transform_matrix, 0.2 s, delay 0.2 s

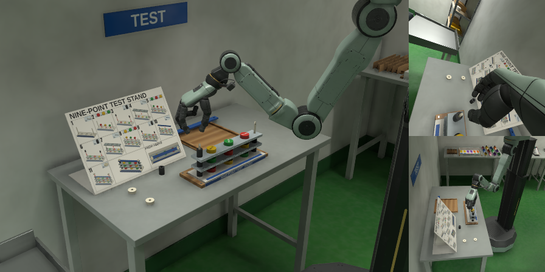R 604 195 210, -1 3 -100, 88 48 1, 32, tips 19 31 149, 30 82 150, 8 82 150, -13 48 80. Base. Camera 25 1521 863, 34 -84 -43, -93 -38 0
matrix: -0.482 0.876 -0.007 0.604 0.876 0.482 0.028 0.195 0.028 0.008 -1.000 0.210; gripper: 0.032; thumb: 0.019 0.031 0.149; index: 0.030 0.082 0.150; middle: 0.008 0.082 0.150; ring: -0.013 0.048 0.080
base: 0.000 0.000 0.000

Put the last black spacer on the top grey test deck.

matrix: -0.677 0.736 -0.005 0.661 0.735 0.677 0.022 0.199 0.020 0.011 -1.000 0.164; gripper: 0.033; thumb: 0.020 0.031 0.149; index: 0.030 0.081 0.150; middle: 0.008 0.081 0.150; ring: -0.014 0.048 0.080
